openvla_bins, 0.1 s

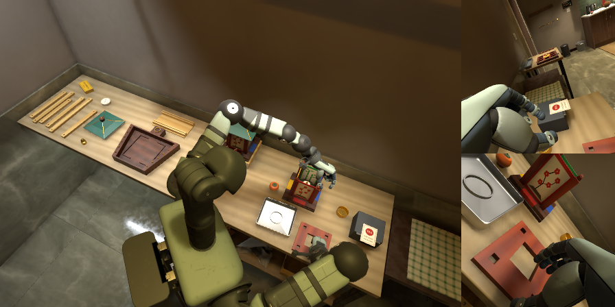R 336 400 1139, -3 61 79, 44 -70 56, 56, tips 13 5 104, 17 73 105, 4 74 105, -10 74 102. L 372 128 1075, 8 92 39, -98 1 18, 11, tips 12 -23 104, 13 -56 105, 6 -36 62, -8 -34 55. Base. Camera 1204, 3 -61 -79

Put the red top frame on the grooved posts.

128 129 131 128 128 128 177 128 128 128 128 128 128 128 128 128 128 128 128 128 128 128 128 128 128 34 128 128 128 128 128 128 128 128 128 128 128 128 128 128 128
